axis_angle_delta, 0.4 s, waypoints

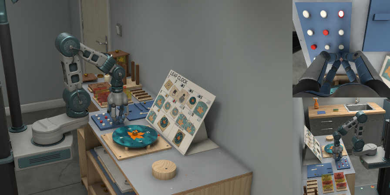R 431 63 23, 0 0 -100, 72 -70 0, 10, tips 0 -14 158, 15 0 158, 0 15 159, -15 0 158. Base. Camera -140 -1639 871, 37 85 -38, 92 -39 0

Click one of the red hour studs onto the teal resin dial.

position: 0.1 -0.3 1.9; gripper: 0.0; thumb: 0.0 0.5 -0.3; index: -0.8 0.0 -0.5; middle: 0.0 -0.9 -0.6; ring: 0.8 0.0 -0.5
base: 0.0 0.0 0.0
